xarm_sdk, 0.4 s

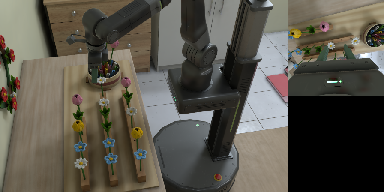R 531 162 262, 13 0 -99, -11 -99 -1, 51. Base. Camera 505 1095 1030, -12 -71 -69, -98 17 0
arm.set_servo_cartesian([531.3, 162.3, 262.3, -179.2, -7.5, -6.4])
arm.set_gripper_position(394)
base.move(0.0, 0.0, 0.0)

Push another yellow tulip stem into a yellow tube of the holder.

arm.set_servo_cartesian([572.2, 254.3, 244.9, -179.4, -4.4, -1.2])
